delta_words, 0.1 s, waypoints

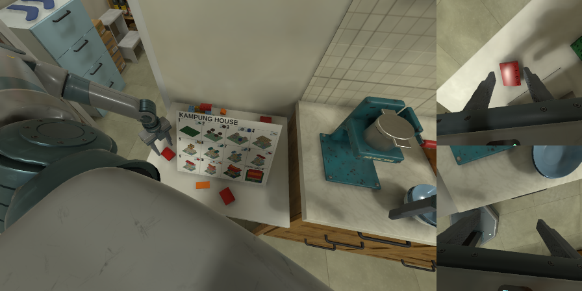R 516 489 52, 0 100 0, 83 0 -56, 128. L -265 747 447, 0 100 0, 67 0 74, 64. Base. Head 34 58. Camera 799, 0 85 53, 100 0 0

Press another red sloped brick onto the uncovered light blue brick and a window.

R right 0 tipaway 0 L down 8 near 1 ccw 1 B500500500 E503500
